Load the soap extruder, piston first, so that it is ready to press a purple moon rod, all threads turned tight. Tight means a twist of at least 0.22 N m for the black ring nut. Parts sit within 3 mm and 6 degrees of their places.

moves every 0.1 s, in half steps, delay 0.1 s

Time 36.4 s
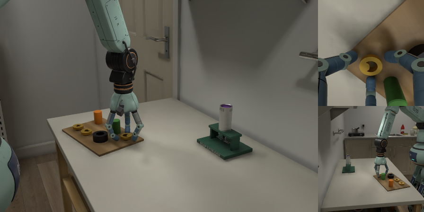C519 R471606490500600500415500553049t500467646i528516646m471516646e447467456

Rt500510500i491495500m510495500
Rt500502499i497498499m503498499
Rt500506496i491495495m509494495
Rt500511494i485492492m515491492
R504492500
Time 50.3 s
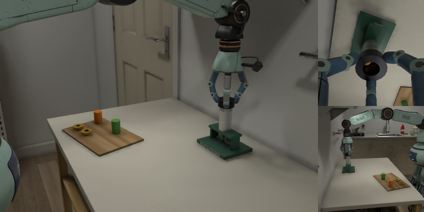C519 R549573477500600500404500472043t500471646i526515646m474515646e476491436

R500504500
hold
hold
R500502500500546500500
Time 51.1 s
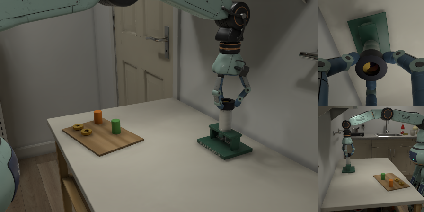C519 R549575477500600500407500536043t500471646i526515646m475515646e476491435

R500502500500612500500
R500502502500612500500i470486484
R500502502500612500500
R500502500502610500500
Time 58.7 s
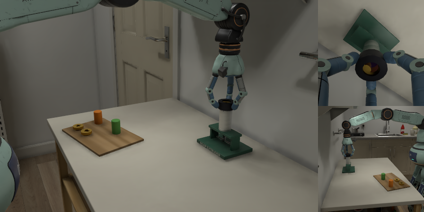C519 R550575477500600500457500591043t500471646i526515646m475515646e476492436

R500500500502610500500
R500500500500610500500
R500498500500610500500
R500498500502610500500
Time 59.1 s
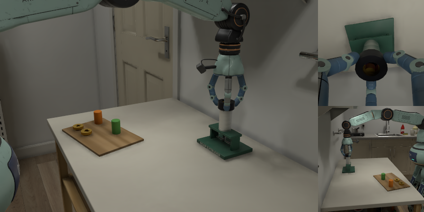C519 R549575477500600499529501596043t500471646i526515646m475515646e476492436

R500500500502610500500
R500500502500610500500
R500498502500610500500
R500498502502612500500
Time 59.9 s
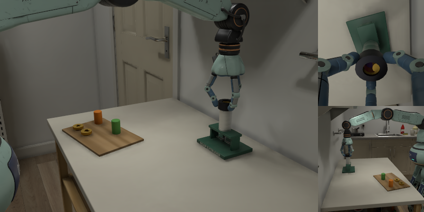C519 R549575477500600500588500453043t500471646i526515646m475515646e476492436

R502500500500610500500
R502500500500610500500
R502498500500612498500
R500498500500610498500
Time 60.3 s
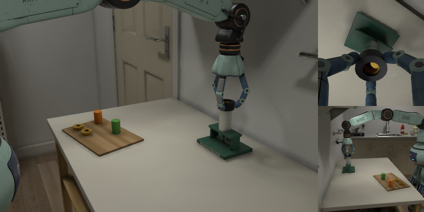C519 R549575477500600500534500406043t500471646i526515646m475515646e476493436

R500500500500612500500
R502500500500610500500
R502498500500608500500
R500498500500602500500
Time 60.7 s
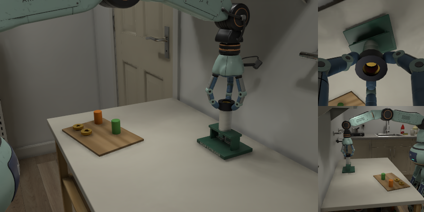C519 R549575477500600500453500411043t500471646i526515646m475515646e476492436

R500500500500566500500
Rm527482484
hold
R500498498500500500500
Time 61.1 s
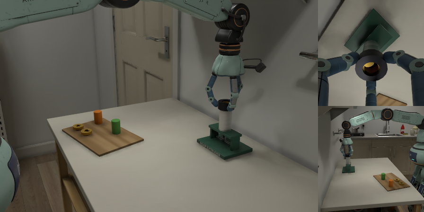C519 R549576477500600500423500436043t500471646i526515646m475515646e476492436

hold
hold
R500498500500496500500t500518493i479486490m521486490
R500498500500492500500t500506498i492495497m508495497
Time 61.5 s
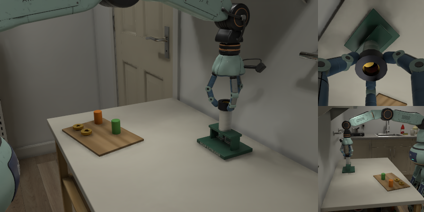C519 R549575477500600500423500436043t500471646i526515646m475514646e476492436

R500500500500490500500t500499500i501500500m499501500
R500500500500484500500t500497500i503501500m498502500
R500500500500448500500t500496500i504502500m497502500
R500500500500410500500
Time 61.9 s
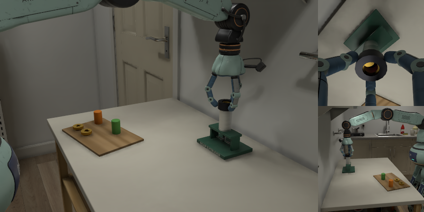C519 R549575477500600500439500421050t500467646i528517646m472516647e476492436

R500500500500394500500m498501500
R500500500500392500500t500499500m498501500
R500500500500388500500t500499500i501500500
R500500500500390500500t500499500m499501500
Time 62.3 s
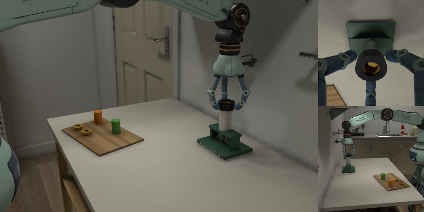C519 R549575477500600500516500401054t500465646i530518647m469517647e476492436

R500500500500392500500
R500500500500390500500
R500500500500388498500
R500500500500392498500
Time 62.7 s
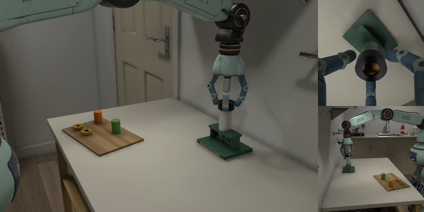C519 R549575477500600500578500437055t500464646i531518647m469518647e476492436

R500500500498390500500
R500500500498390500500
R500500500500390500500
R500498500500390500500
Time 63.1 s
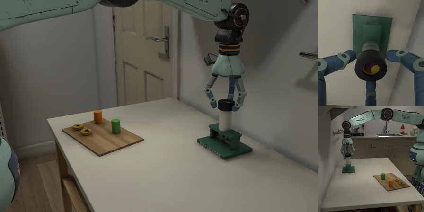C519 R549575477500600500597500526055t500464646i531518647m469518647e476491436

R500500500498390500500
R500500500498388500500
R500500500500390500500
R500500500500390500500
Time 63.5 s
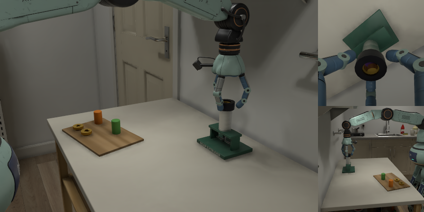C519 R549575477500600500555500583055t500464646i531518647m469518647e476492436

R500500500498390500500
R500500500498390500500
R500500500500388500500
R500500500500390500500
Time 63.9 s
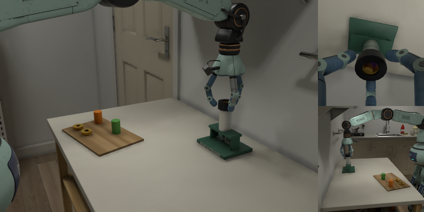C519 R549575477500600500475500597055t500464646i531518647m469518647e476492436

R500500500500390500500
R500500500498388500500
R500500500498390500500
R500500500500390500500
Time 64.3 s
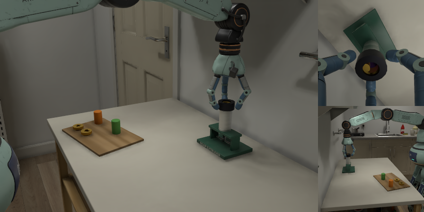C519 R549575477500600500412500547055t500464646i531518647m469518647e476492436

R500500500500388500500
R500500500500396500500
R500500500500436500500
R500500500500478500500
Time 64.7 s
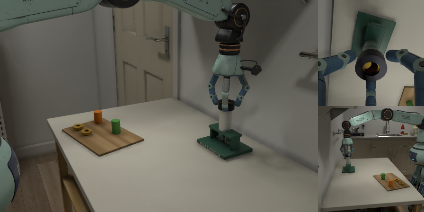C519 R549575477500600500404500472055t500464646i531518647m469518647e476492436

hold
hold
R500500500500504500500t500505500i496498500m504498500
R500500500500508500500
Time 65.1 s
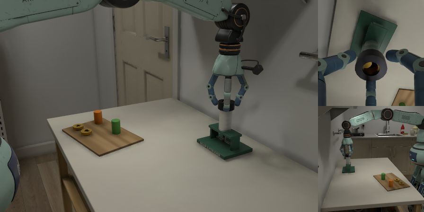C519 R549575477500600500405500468055t500465646i531518647m469518647e476492436

R500500500500510500500i496498500m504498500
R500500500500516500500t500499500i496498500m504498500
R500500500500552500500t500501500i499499500m501499500
R500500500500590500500t500510497i488493496m511493496
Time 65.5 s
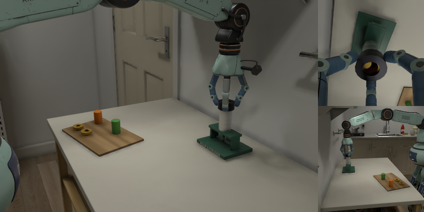C519 R549575477500600500402500481048t500468647i527516647m473516647e476492436

R500500500500608500500t500519493i478487489m522486489
R500500500500608500500t500524489i470484483m529483483
R500500500500608500500t500523490i471484484m528483484
R500498500500610500500
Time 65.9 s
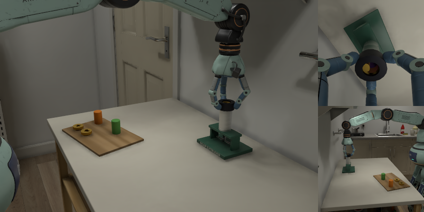C519 R549576477500600500418500557043t500470646i526515646m475515646e476492436

R500498500502612500500
R500498500502612500500m527484485
R500498500500610500500
R500498500500610500500
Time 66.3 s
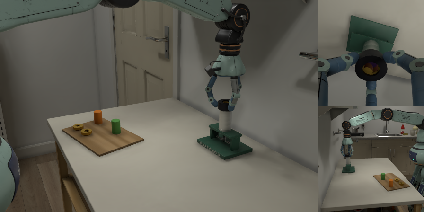C519 R549576477500600500487500599043t500471646i526515646m475515646e476492436

R500498500500610500500
R500498500500610500500
R500498500500608500500
R500498500502608498500
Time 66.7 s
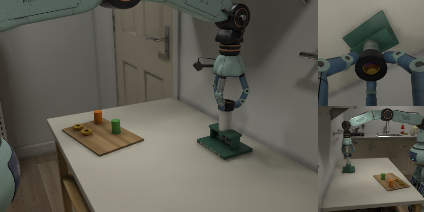C519 R549576477500600499565501576043t500470646i526515646m475515646e476493436

R500498500502610498500
R500498500500612500500
R500498500500610500500
R500498500500612500500
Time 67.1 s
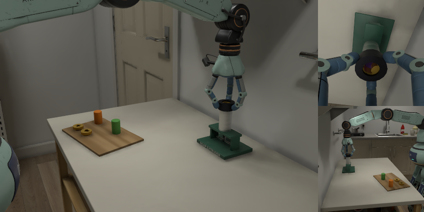C519 R549576477500600500600500493043t500471646i526515646m475515646e476492436

R500498500502612500500
R500498500502610500500
R500498500500610500500
R500498500500608500500
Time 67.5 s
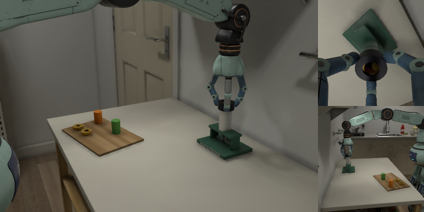C519 R549576477500600500569501428043t500471646i526515646m475515646e476492435

R500498500500610500500
R502498500500610500500
R500498500500610500500
R500498500500610500500
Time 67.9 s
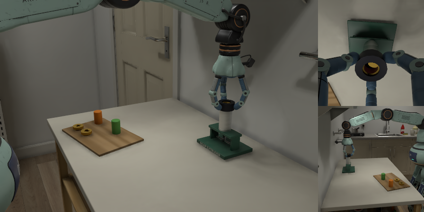C519 R549576477500600500493500400043t500471646i526515646m475515646e476492436

R500498500500610500500
R500498500500604500500
R500498500500564500500
hold
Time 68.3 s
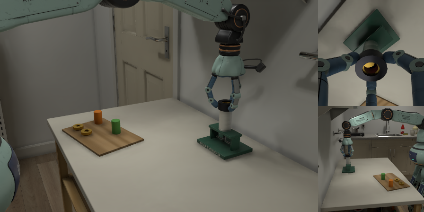C519 R549576477500600500424500435043t500471646i526515646m475515646e476492436

R500498500500504500500
hold
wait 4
R500496500
hold
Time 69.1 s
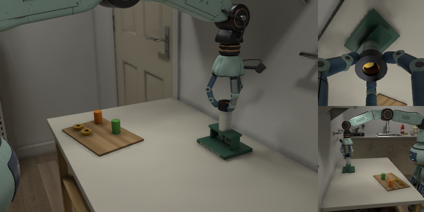C519 R549576477500600500423500436043t500471646i526515646m475515646e476492436

hold
R500496500500496500500t500512496i485491494m515492494
R500496500500492500500t500499500i499500500m501500500
R500498500500490500500t500498500i502501500m498501500
R500498500500484500500t500496500i503501500m497502500
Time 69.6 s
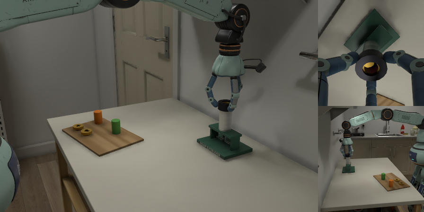C519 R549576477500600500426500432047t500469646i527516647m473516646e476492436

R500498500500450500500
R500500500500412500500
R500502498500396500500
R500502498500394500500t500499500i501501500m499500500
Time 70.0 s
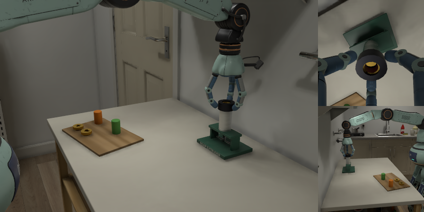C519 R549575477500600500464500407051t500466646i529516646m471517646e476492436

R500500500500392500500i502501500m498500500
R500500500500392500500t500499500
R500500500500392500500i501501500
R500500500500392498500
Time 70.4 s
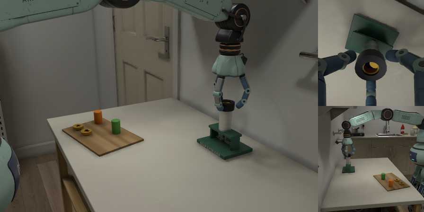C519 R549576477500600500543500410054t500465646i531517646m470517646e476492436

R500500500500392498500
R500498500498394500500t500499500
R500500500498392500500
R500500500500392500500
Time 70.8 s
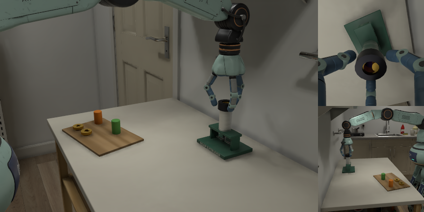C519 R549576477500600500598500480055t500464646i531518646m470518646e476492436

R500500500500394500500
R500500500498392500500
R500500500498394500500
R500500500500392500500
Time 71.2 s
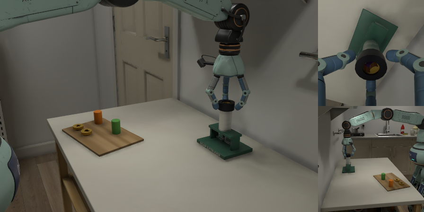C519 R549575477500600500587500549055t500464646i531518646m469518646e476492436

R500500500500392500500
R500500500498400500500
R500500500498438500500
R500500500500478500500
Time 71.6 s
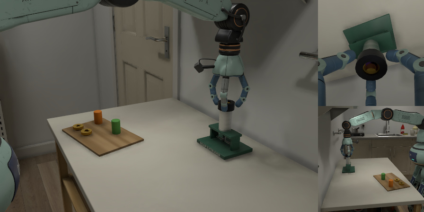C519 R549576477500600500531500595055t500464646i531518646m469518646e476492436

hold
hold
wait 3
R500502500
hold
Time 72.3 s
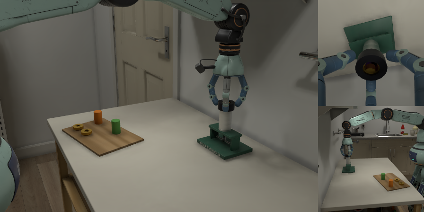C519 R549576477500600500527500596055t500464646i531518646m469518646e476492436

hold
hold
R500500500500504500500t500509500i496498500m504498500
R500500500500508500500
R500500502500510500500t500504500i496498500
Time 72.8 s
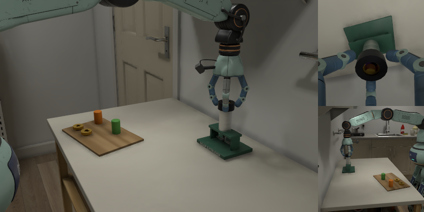C519 R549576477500600500528500596053t500466646i530518646m470517646e476492436

R500500502500516500500t500498500i496498500m504498500
R500500502500548500500i501500500m504498500
R500500500500584500500t500505499i495497499m505497499
R500500498502600500500t500516495i484491493m515490493
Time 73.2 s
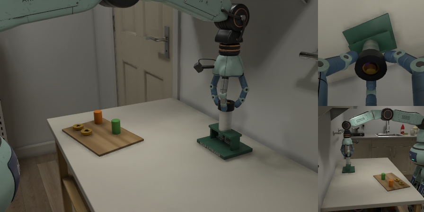C519 R550576477500600500554500584048t500467647i528516647m474516647e476492436

R500500500502602500500t500524491i473485487m524484487
R500500500500604500500t500525489i471484484m527481484
R500498500500602500500i472484485m526481485
R500498500502604500500i473484485
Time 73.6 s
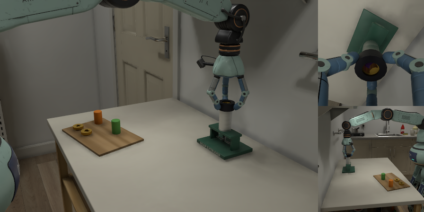C519 R549576477500600500595500532043t500470646i525515646m475516646e476492436

R500498500502604500500
R500498500500602500500
R500498500500600500500
R500498500500580500500
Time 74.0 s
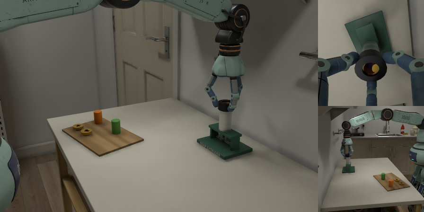C519 R549576477500600500585500448043t500470646i525515646m475516646e476493436

R500498500500562500500
R500498500500552500500m526480484
R500498500502550498500
R500498500502550498500
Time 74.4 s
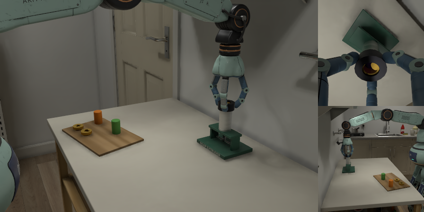C519 R549576477499600499556500417043t500470646i525515646m475516646e476493436

R500498500500550500500
R500498500500550500500
R500498500500550500500m525479485
R500498500500550500500
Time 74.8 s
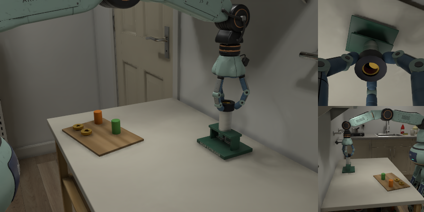C519 R549576477500600500521500402043t500470646i525514646m475516646e476492436

R500498502500548500500
R500498502500538500500
R500498500500526500500m523477485
R500500500500490500500i471487485m522475485
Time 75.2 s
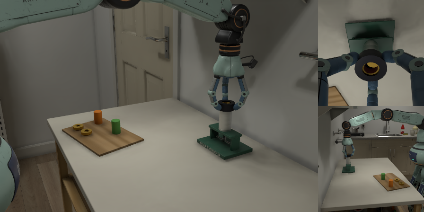C519 R549576477500600500488500401043t500470646i527512646m477518646e476493436

hold
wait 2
Rt500524490i472487485m523476484
R500500500500500500500t500514495i484492493m515488493
R500500500500496500500t500501500i498499500m501498500
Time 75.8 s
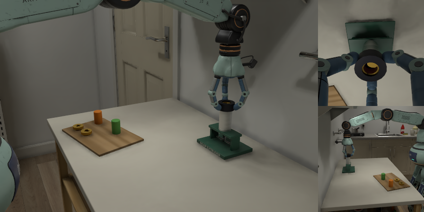C519 R549576477500600500493500400043t500470646i526514646m476516646e476493436

R500500500500492500500t500498500i502501500m499501500
R498500500500490500500t500496500i503502500m497502500
R498494500t500492500i508504500m492504500
R500480502500498500500t500491500i508505500m491503500
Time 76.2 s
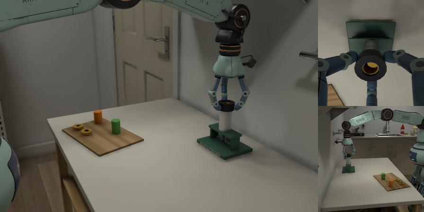C519 R549576477499600500499500400050t500466646i528516646m473518646e476492436

R496464498t500495500m494502500
R484452489i502502500m497500500
R463456479
R437476466
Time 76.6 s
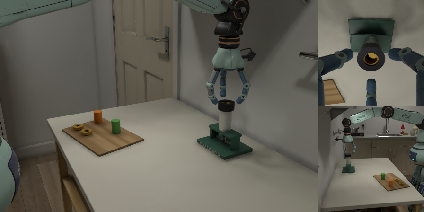C519 R548569476500600500499500400064t500460646i535520646m466520646e475485435

R422494455
R420500453
R427500459
R439500468
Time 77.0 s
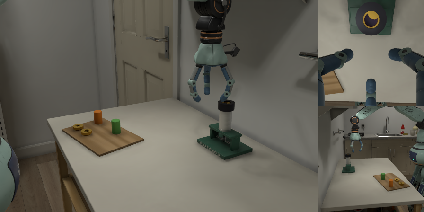C519 R533566467500600500499500400064t500460646i535520646m466520646e466462430

R455500476
R469500481
R482500489
R492502496
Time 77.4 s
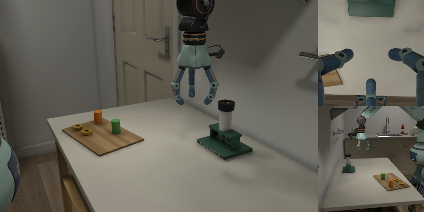C519 R521566461500600500499500400064t500460646i535520646m466520646e460452427

hold
R500500500
hold
hold
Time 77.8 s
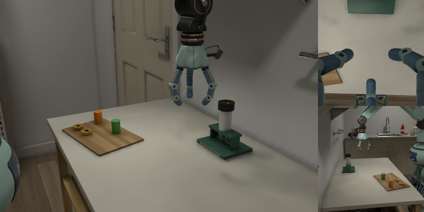C519 R521566461500600500499500400064t500460646i535520646m466520646e460452427

hold
hold
hold
hold
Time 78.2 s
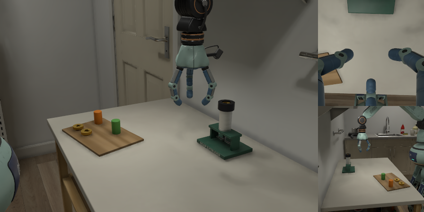C519 R521566461500600500499500400064t500460646i535520646m466520646e460452427

done
